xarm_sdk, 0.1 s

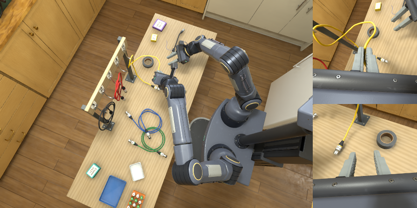R 550 -296 158, 66 39 -64, 50 -86 0, 36. L 549 -113 337, 52 -55 -66, -85 -28 -44, 5. Base. Camera 403 282 1222, 11 -26 -96, -93 -37 -1
right.set_servo_cartesian([549.9, -296.0, 157.7, -179.9, -50.1, 30.2])
right.set_gripper_position(277)
left.set_servo_cartesian([549.0, -113.3, 337.3, -146.3, -37.8, -94.2])
left.set_gripper_position(36)
base.move(0.0, 0.0, 0.0)

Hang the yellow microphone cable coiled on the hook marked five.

right.set_servo_cartesian([549.9, -296.2, 157.7, -179.9, -50.1, 30.2])
left.set_servo_cartesian([568.1, -114.2, 364.3, -136.2, -34.1, -103.6])
left.set_gripper_position(3)
